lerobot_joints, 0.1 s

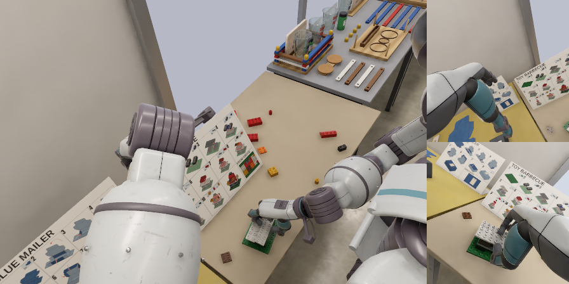R joints 30 26 -73 131 -19 -86 66, 388 99 59, 17 11 -98, 96 18 19, 16, tips 24 33 133, 26 82 135, 9 56 80. L joints 105 80 -66 134 78 -86 53, 520 328 506, 0 0 -100, -100 0 0, 119, tips 22 14 152, 30 -130 154, 6 -130 154. Torso joints 534. Base. Camera 110 517 1052, 50 -46 -74, -76 -64 -12
{"right_j1.pos": 30.5, "right_j2.pos": 25.8, "right_j3.pos": -73.0, "right_j4.pos": 130.7, "right_j5.pos": -19.2, "right_j6.pos": -85.9, "right_j7.pos": 66.1, "right_grip.pos": 13, "right_thumb_x.pos": 24.3, "right_thumb_y.pos": 32.5, "right_thumb_z.pos": 133.4, "right_index_x.pos": 25.9, "right_index_y.pos": 81.6, "right_index_z.pos": 135.4, "right_middle_x.pos": 8.7, "right_middle_y.pos": 55.9, "right_middle_z.pos": 79.9, "left_j1.pos": 105.4, "left_j2.pos": 80.4, "left_j3.pos": -65.9, "left_j4.pos": 133.9, "left_j5.pos": 77.6, "left_j6.pos": -85.6, "left_j7.pos": 52.6, "left_grip.pos": 100, "left_thumb_x.pos": 21.5, "left_thumb_y.pos": 13.5, "left_thumb_z.pos": 151.9, "left_index_x.pos": 29.9, "left_index_y.pos": -129.7, "left_index_z.pos": 153.6, "left_middle_x.pos": 5.8, "left_middle_y.pos": -130.2, "left_middle_z.pos": 154.5, "t1.pos": 534.2, "forward.pos": 0.0, "left.pos": 0.0, "turn_left.pos": 0.0}

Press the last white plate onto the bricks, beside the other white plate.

{"right_j1.pos": 30.6, "right_j2.pos": 25.7, "right_j3.pos": -72.8, "right_j4.pos": 131.2, "right_j5.pos": -19.0, "right_j6.pos": -86.5, "right_j7.pos": 65.8, "right_grip.pos": 17, "right_thumb_x.pos": 24.3, "right_thumb_y.pos": 31.0, "right_thumb_z.pos": 133.3, "right_index_x.pos": 25.5, "right_index_y.pos": 83.8, "right_index_z.pos": 135.4, "right_middle_x.pos": 8.7, "right_middle_y.pos": 54.8, "right_middle_z.pos": 90.1, "left_j1.pos": 105.4, "left_j2.pos": 80.4, "left_j3.pos": -65.9, "left_j4.pos": 133.9, "left_j5.pos": 77.6, "left_j6.pos": -85.6, "left_j7.pos": 52.6, "left_grip.pos": 100, "left_thumb_x.pos": 21.5, "left_thumb_y.pos": 13.5, "left_thumb_z.pos": 151.9, "left_index_x.pos": 29.9, "left_index_y.pos": -129.7, "left_index_z.pos": 153.6, "left_middle_x.pos": 5.8, "left_middle_y.pos": -130.2, "left_middle_z.pos": 154.5, "t1.pos": 534.2, "forward.pos": -0.1, "left.pos": 0.0, "turn_left.pos": 0.0}
